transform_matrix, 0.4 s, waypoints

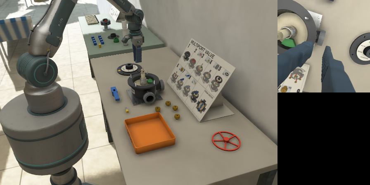R 490 334 178, 0 0 -100, -11 99 0, 24. Base. Camera 311 -936 749, 12 84 -53, 98 -17 -5
matrix: -0.994 -0.113 0.002 0.490 -0.113 0.994 0.005 0.334 -0.002 0.005 -1.000 0.178; gripper: 0.024
base: 0.000 0.000 0.000

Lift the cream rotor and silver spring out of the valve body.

matrix: -0.994 -0.112 -0.001 0.499 -0.112 0.994 -0.004 0.245 0.001 -0.004 -1.000 0.196
